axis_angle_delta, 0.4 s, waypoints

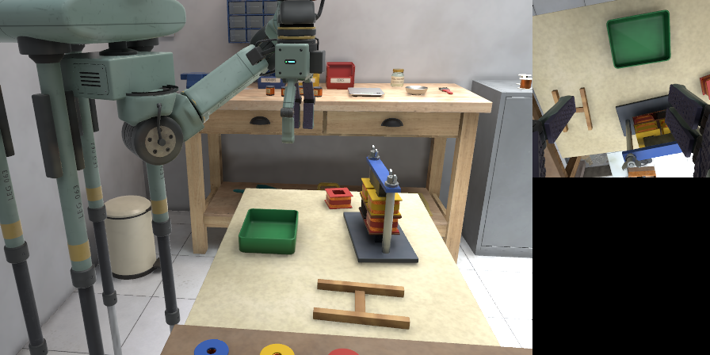R 588 -42 243, 0 0 -100, -17 98 0, 95. Base. Camera 886 -757 429, -42 84 -33, 90 44 -1

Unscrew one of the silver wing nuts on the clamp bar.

position: 2.8 0.8 0.2; rotation: 0.00 0.01 1.00 17.3; gripper: 4.2
base: 0.0 0.0 0.0
